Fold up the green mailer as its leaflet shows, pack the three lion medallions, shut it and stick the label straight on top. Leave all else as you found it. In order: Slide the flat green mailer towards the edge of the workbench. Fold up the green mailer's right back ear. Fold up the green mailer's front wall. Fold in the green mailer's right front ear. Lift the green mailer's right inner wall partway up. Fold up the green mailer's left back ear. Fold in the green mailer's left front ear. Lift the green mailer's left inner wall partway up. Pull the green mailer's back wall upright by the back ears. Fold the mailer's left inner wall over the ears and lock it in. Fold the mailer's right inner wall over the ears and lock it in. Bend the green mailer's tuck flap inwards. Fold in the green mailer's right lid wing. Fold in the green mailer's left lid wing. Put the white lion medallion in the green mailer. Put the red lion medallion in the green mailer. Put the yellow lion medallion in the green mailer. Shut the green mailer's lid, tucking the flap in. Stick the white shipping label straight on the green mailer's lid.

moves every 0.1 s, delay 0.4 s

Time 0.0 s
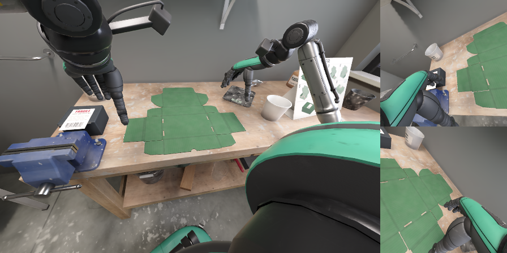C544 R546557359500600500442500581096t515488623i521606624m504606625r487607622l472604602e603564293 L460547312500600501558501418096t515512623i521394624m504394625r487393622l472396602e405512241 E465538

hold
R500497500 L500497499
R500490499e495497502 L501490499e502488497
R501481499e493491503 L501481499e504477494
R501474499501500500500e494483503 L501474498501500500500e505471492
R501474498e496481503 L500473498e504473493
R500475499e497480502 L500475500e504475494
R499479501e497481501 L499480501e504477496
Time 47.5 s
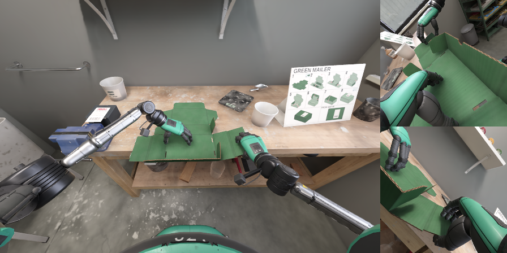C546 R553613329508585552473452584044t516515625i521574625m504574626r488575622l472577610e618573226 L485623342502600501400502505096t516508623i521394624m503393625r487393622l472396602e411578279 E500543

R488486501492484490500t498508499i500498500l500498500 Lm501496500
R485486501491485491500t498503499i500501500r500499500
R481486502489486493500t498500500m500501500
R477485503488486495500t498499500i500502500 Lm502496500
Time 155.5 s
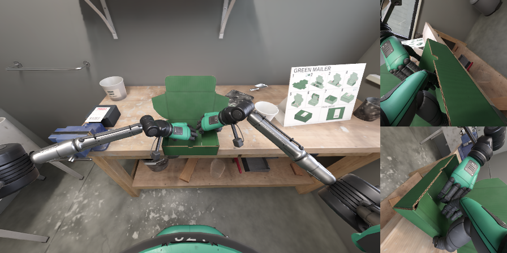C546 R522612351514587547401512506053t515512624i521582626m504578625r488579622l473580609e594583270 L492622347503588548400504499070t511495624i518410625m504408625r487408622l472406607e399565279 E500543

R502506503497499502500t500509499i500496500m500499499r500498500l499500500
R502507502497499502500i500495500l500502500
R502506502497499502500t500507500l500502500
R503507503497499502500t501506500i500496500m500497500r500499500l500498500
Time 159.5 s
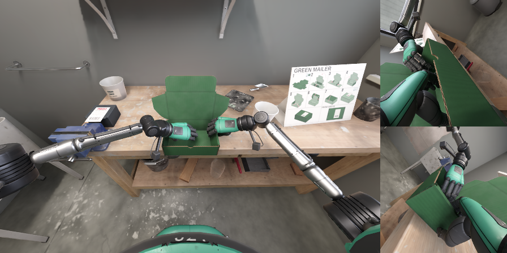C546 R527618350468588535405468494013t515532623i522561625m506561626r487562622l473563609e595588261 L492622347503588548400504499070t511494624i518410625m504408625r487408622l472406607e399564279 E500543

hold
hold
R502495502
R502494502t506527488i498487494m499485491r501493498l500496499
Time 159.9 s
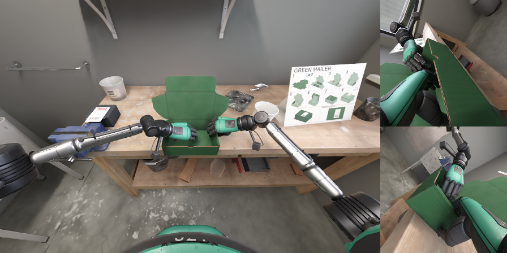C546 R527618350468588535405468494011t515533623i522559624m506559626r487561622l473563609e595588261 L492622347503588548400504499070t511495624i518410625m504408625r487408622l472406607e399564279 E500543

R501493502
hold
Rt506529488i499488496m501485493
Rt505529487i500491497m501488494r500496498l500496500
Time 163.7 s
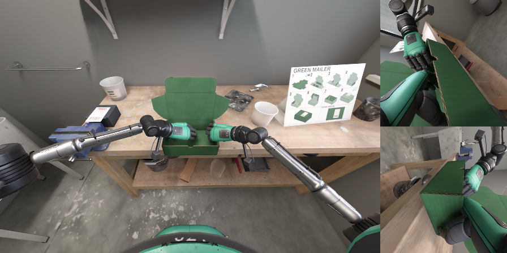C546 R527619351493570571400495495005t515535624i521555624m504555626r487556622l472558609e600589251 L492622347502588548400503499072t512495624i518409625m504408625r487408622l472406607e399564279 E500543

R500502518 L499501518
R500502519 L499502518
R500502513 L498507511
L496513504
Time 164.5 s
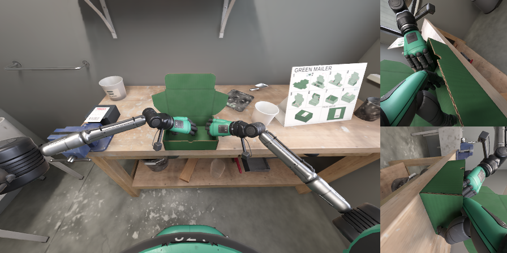C546 R527618357493568573400496494005t516535624i521555624m504555626r487556621l472558609e597589254 L492621354500588547400501498076t515498625i521408626m504408625r487408622l472406607e403564281 E500543

Rt499516495i500494498r501498499
Rt500517494i500493498m501492496 Lt505500500i504502500
Rt500513496i500495498m500494497 Lt506499501
R500499502t500504499i499498499m500498499r500499500 Li504502501
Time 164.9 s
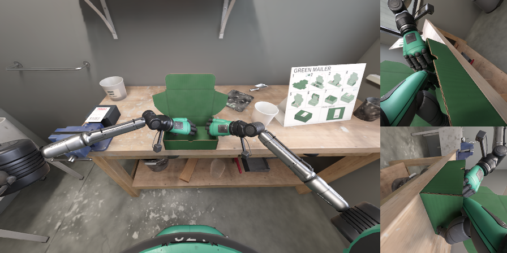C546 R527618358493568573400496494005t516535624i521555624m504555626r487556621l472558609e597589256 L492622354502588548400503498077t512499624i518407625m504408625r487408622l472406607e402565282 E500543

R500496501t500499500i499501500m500501500r499500500 Lt507499501i505502501
R500489499t500499500i500502500m500501500r499501500l500502500
R501482494t499498500i500502500m500502500r500502500l500503500 Lt508498500i505502501
R500472487t500498500i500502500m500502500r500503500l500503500 Li506502501
R500462482500501501500t500495500i500506500m500507499r500507500l500507500 Lt508498501i506502502
R502463484498503504500t499490500i500512501m500512499r500509499l500510501 Lt508498501i506503502
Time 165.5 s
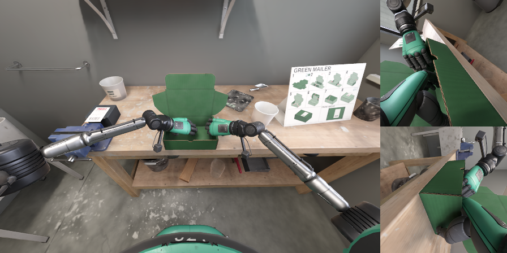C546 R527618358493568573400496494006t517534624i521556624m504555627r488556622l472558609e597589256 L492622355501588548400503498077t512500624i518407624m504408625r487408622l472406607e402565282 E500543

R503470490495506508500t499485500i500517501m500517499r501512500l499513501 Lt508498501
R504477496494509511500t499485500i500516501m500514500r501515500l500513500e501502493 Li506503501
R505481499493511513500t500491500m500510500r500512500l500511500
R505483500492512514500r500508500 Lt508498500
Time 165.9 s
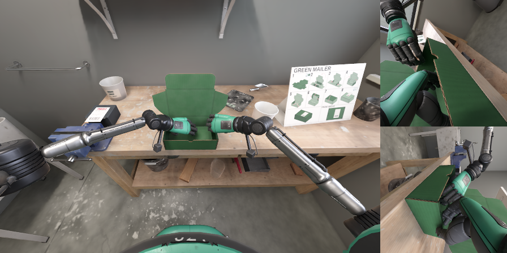C546 R527605352493567574400495495013t516531624i520559625m504559626r487560622l472562609e602586253 L492622355502588548400503498077t514499624i520407625m504408625r487408622l472406607e403565282 E500543

R505483501493512514500l500503500 Li506503500
R505484501493512514500
R505484501493512514500 Lt509497501
R504483500493511513500
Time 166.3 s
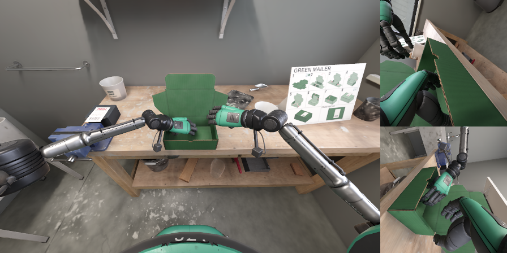C546 R529594348491572569402480508048t515515624i521578626m504577626r488577621l472579609e604586250 L492622355502587548400504498077t514499624i520407626m504408625r487408622l472406607e402565282 E500543

R503483500493511513500
R503483500492512514500
R503483501493512514500
R502483501494512513500
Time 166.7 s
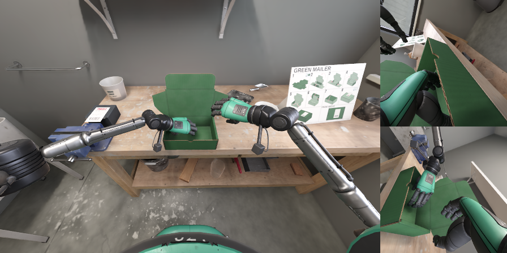C546 R531587347488576564410464525050t515514624i521579626m504579626r488580622l472582609e602588247 L492622355502587548400504498077t515500624i521407625m504408625r487408622l472406607e402565282 E500543

R499482501495512512500 Lt509496501i505504501
R495481504499514510500e477515503
R491481506502516508500e470517505
R489481507504516507500e465517506
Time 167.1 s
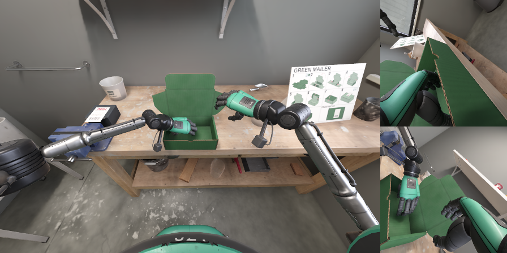C546 R532578345481580557428449547050t515514624i521579626m504579626r488580622l472582609e598592246 L492622355502587548400503498077t515499624i521407625m504408625r487408622l472406607e403565282 E500543

R488481508505517507500e462516507
R487481509506517506500e459514508
R487480509506517506500e458510509
R487480509505517506500e468504513
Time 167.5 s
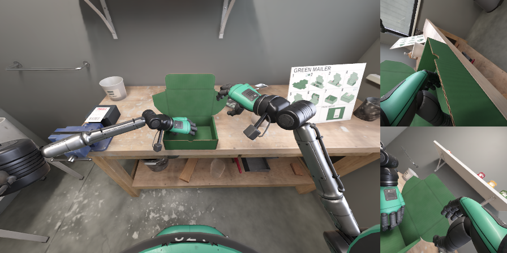C546 R531570345479578559445441560050t515514624i521579626m504579626r488580622l472582609e589598247 L492622355502587548400503498077t515499625i521407625m504408625r487408622l472406607e402565282 E500543

R487480510506518506500e479498519 Lt508496500
R487480511506518506500e484495523 Li505505501
R488481510505516506500e487492525
R492488507504510504500e492494516
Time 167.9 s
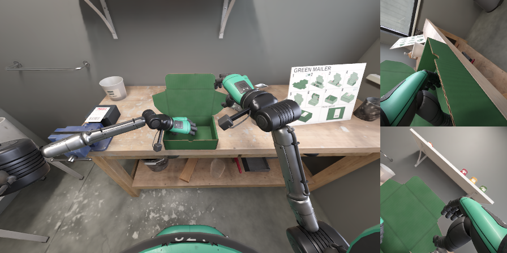C546 R525560348488571570472430566050t515514624i521579626m504579626r488580622l472582609e571603251 L492622355502587548400503498077t515499625i521407625m504408625r487408622l472406607e402565282 E500543

Lt508495500
R501501503
Li505506500
hold
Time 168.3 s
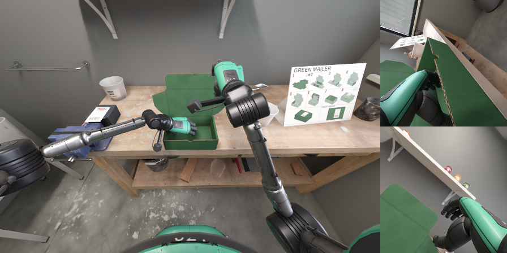C546 R520550352500564577496423564050t515514624i521579626m504579626r488580622l472582609e563601260 L492622355502587548400503498077t515499624i521407625m504408625r487408622l472406607e403565282 E500543

hold
R500502503 Lt509495501
R500503504
Li504507501
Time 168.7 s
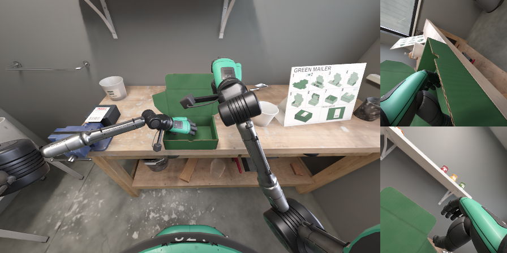C546 R520549352502563578499422563050t515514624i521579626m504579626r488580622l472582609e563601261 L492622355502587549400503498077t515499624i521407625m504408625r487408622l472406607e402565282 E500543

hold
Lt509494501i504507502
hold
R497502514e505494511
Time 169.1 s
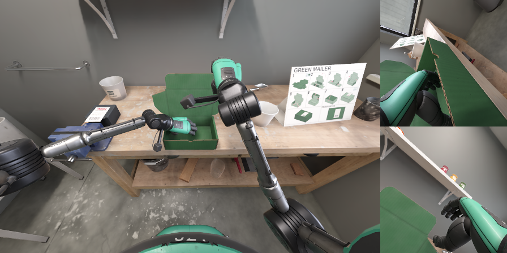C546 R520549352502563578499422563050t515514624i521579626m504579626r488580622l472582609e563601261 L492622355502587548400503498077t515499624i521407625m504408625r487408622l472406607e403565282 E500543

R491504535e514482528
R489507548e512478532 Lt509494501
R489510549e501483524 Li504508501
R491517537
R494526521502499500500
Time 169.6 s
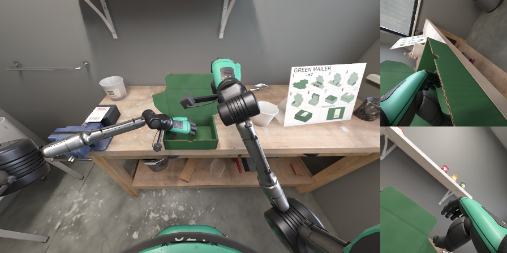C546 R520549353502563578499422563050t515514624i521579626m504579626r488580622l472582609e564600263 L492622355502587549400503498077t515499624i521407625m504408625r487408622l472406607e403565282 E500543

R497531509504499500500
R500528504507500500500 Lt509493501
R500520501511500501500
R500512500515500501500
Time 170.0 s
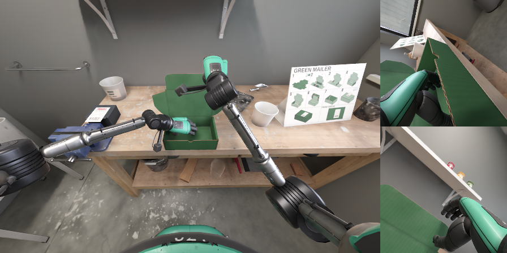C546 R515554372503563578499422563050t515514624i521579626m504579626r488580622l472582609e566593273 L492622355502587548400503498077t515499624i521407626m504408625r487408622l472406607e403565282 E500543

R500508499518500500500e499511480
R500507498518500500500i501497500e499509482
R500507498518500500500i501496500e499507485
R500507499519500500500i500494499e502503491 Li504508500
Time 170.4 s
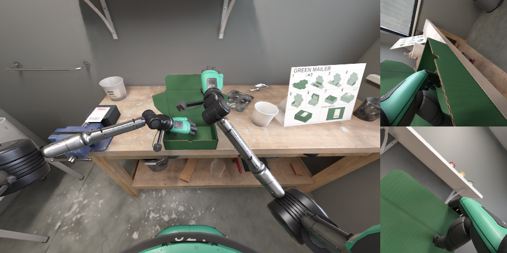C546 R514564374502554584499416554051t515514624i521581626m504579626r488580622l472582609e566598265 L492622355502587549400503498077t515499625i521408626m504408625r487408622l472406607e402565282 E500543

R499509498517500499500t499500500e508500497
R499513495513500499500i500494499
R500519491i500495500 Lt509492500
R500526488499500500500 Li504508501
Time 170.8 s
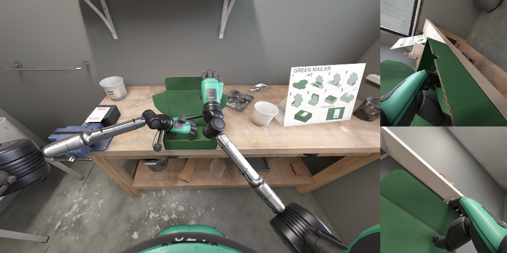C546 R514564372502533594500406533052t515514624i521583626m504579626r488580622l472582609e566602258 L492622355502587549400503498077t515499625i521407626m504408625r487408622l472406607e403565282 E500543

R500528488493500500500i500491501
R500523491489501500500
R500520497488501500500l501499500
R500523503489500500500i500492500m500497499r500498500 Li504509502
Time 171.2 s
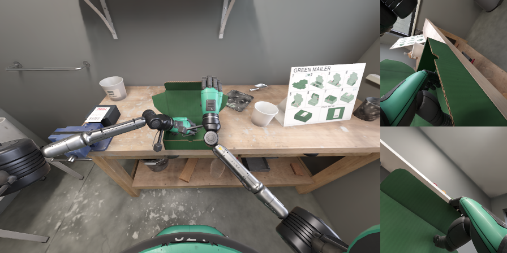C546 R514566369502512599499401512051t515515624i521583624m504579626r488580622l472582609e570602255 L492622355501587549400503498077t515500625i521407625m504408625r487408622l472406607e403565282 E500543

R501522507492500499500r500498500 Lt509492501
R501516507495500499500i500490499m501495499
R500506504i500489499m501493499 Li504510501
R501494498m501493499
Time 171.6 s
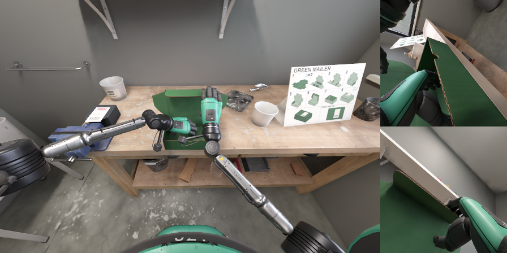C546 R514575362502524597500403524053t515514624i521582626m504582626r488582622l472582609e570605248 L492622355502587549400503498077t515499624i521407625m504408625r487408622l472406607e403565282 E500543

R501484496i500492499m500494499
R500478499m500498500
R507477502498500501500m500502500e495501499 Lt509491501
R518481503497499501500i500499500m500503501e504500497
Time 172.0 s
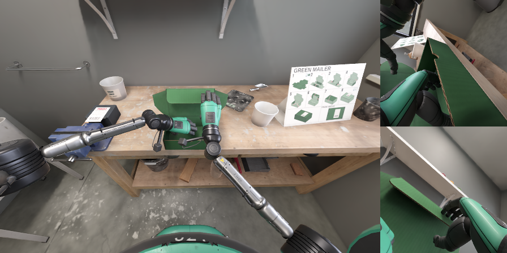C546 R514580363501530595499405530051t515514624i521579626m504581625r488580622l473582609e569605247 L492622355502587549400503498077t515499624i521407626m504408625r487408622l472406607e403565282 E500543

R532487502495498500500i500501500e523496495
R547492500494497499500i500505500e543489493
R541496499495497500500i500506501
R520499500497498500500 Li504510500
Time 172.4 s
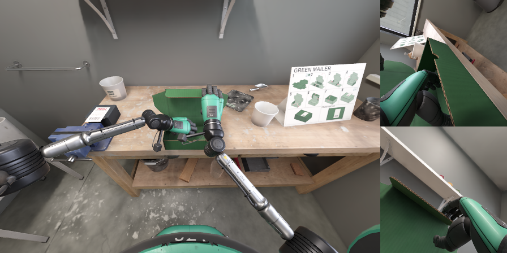C546 R515571361501531595499405531045t515514624i521573625m504577625r488580622l473582609e568606245 L492622355502587549400503498077t515499624i521407626m504408625r487408622l472406607e403565282 E500543

hold
R499501503t501500500i500501500 Lt509490501
hold
R504502503496499502500t500505500i500494500m500495500r500495500l500496500 Li504510501
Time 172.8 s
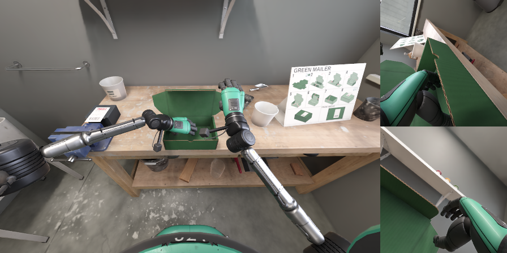C546 R531567360497538592497408538049t514514624i521577625m504579626r488580622l473582609e582602243 L492622355502587549400503498077t515499624i521408626m504408625r487408622l472406607e402565282 E500543

R511503503489496505500t500505500i500495500
R515503502485494507500t500505500i500494500m500494500r500495500l500496500
R517504502483494508500t500504500i500496500r500496500l500496500
R517504502483494508500i500497499m500499499l500496500
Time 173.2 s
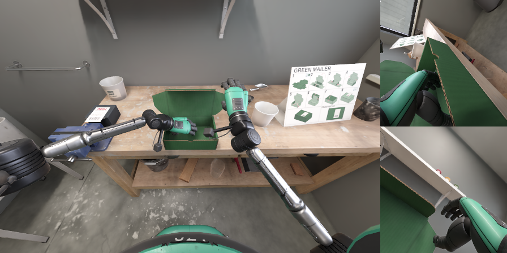C546 R532567359497539592496408539050t515514624i521579626m504579626r488580622l473582609e583601243 L492622355501587548400503498077t515499624i521407625m504408625r487408622l472406607e403565282 E500543

R516503502483494508500t501512498i500493499m500496499 Li504511502
R516504503483494508500t500501500i500499500m500499500
R517505504483493508500t500506499i500497500m500497500
R517505505483493508500t499496501i500503501m500501501
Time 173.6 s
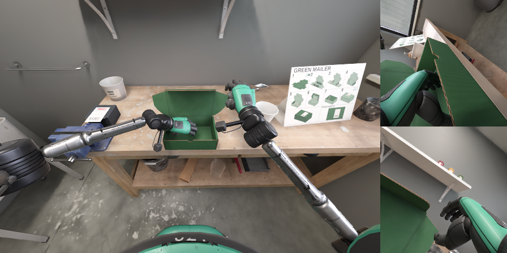C546 R537569359486556582501417556038t515520624i521572626m504573626r488574622l473577609e596594245 L492622355501587549400503498077t515499624i521407625m504408625r487408622l472406607e403565282 E500543

R514507506483493508500i500503500
R511509508484492509500
R508512510484491509500t500498500 Lt509490500
R506514512485491509500
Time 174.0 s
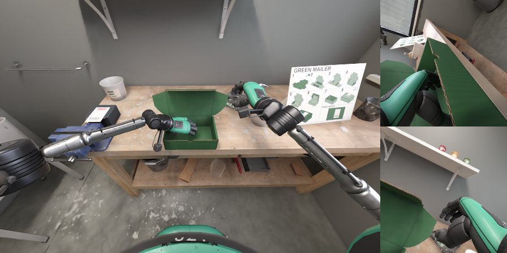C546 R543571358474570567503432573029t516526624i521568625m504570625r488572622l473574609e609581248 L492622355502587549400503498076t515499624i521407626m504408625r487408622l472406607e403565282 E500543

R506515513485491509500 Li504511500
R506515513485491509500
R506515513485491510500
R505516513485491510500
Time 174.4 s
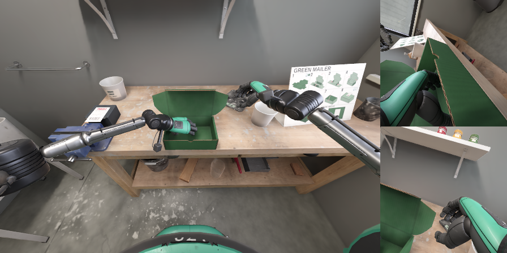C546 R548575360456580541500454589033t515523625i521571625m504571626r488572622l473574609e617568251 L492622355502587549400503498076t515499624i521407626m504408625r487408622l472406607e402565282 E500543

R504516513485491509500 Lt509490501
R504516513485491509500
R505517514485491509500
R503513511489493507500
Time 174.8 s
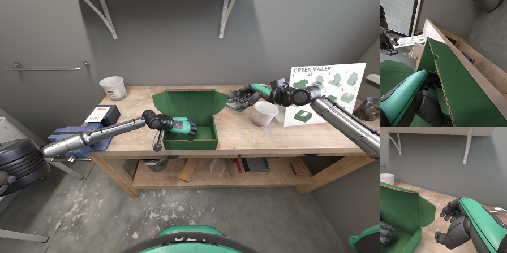C546 R551581364442580516492475596034t515522624i521571625m504571626r488572622l473574609e615566257 L492622355502587548400503498076t515499624i521408625m504408625r487408622l472406607e402565282 E500543

R501507506495496503500
hold
Li503511501
hold
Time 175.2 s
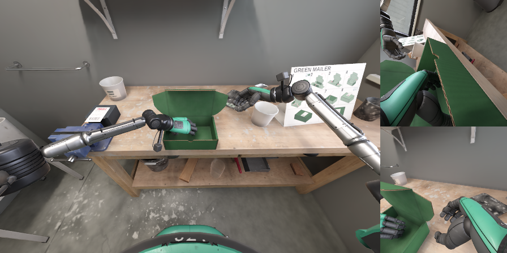C546 R553587368431571490480495598034t515522624i521571625m504571626r488572622l473574609e607570268 L492622355502587549400503498076t515499624i521408625m504408625r487408622l472406607e403565282 E500543

R492507506499501501500
R477517513498500505500
R468522513499500506500 Lt508491501
R468521505499501503500 Li504511501
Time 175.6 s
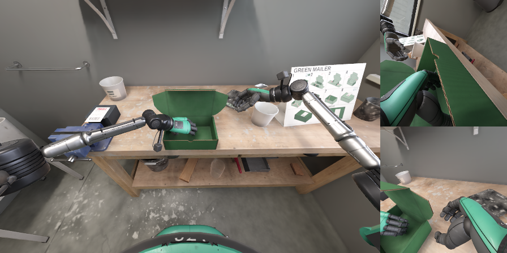C546 R553589368429569484476498597034t515522624i521571625m504571626r488572622l473574609e605570271 L492622355502587548400503498076t515499624i521408625m504408625r487408622l472406607e403565282 E500543

R476516494500503499500 Li504511502
R485510484501505497500
R491507479503508494500 Lt508491501
R493505478505509491500
